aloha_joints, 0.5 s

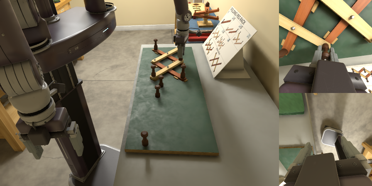R joints 40 24 32 120 0 5 22, 270 -363 228, 0 0 -100, -88 -47 0, 94. L joints 48 64 23 75 -1 18 132, 339 504 82, 0 1 -100, 1 100 1, 25. Torso joints 947. Base. Camera 608 -536 633, -38 69 -61, 90 43 -7
[0.846, 1.116, 0.407, 1.304, -0.015, 0.310, 2.305, 0.27, 0.696, 0.411, 0.552, 2.093, 0.002, 0.081, 0.382, 1.00, 0.947, 0.000, 0.000, 0.000]

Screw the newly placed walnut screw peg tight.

[0.844, 1.121, 0.404, 1.296, -0.027, 0.323, 1.144, 0.00, 0.695, 0.412, 0.552, 2.092, 0.000, 0.082, 0.384, 1.00, 0.947, 0.000, 0.000, 0.000]
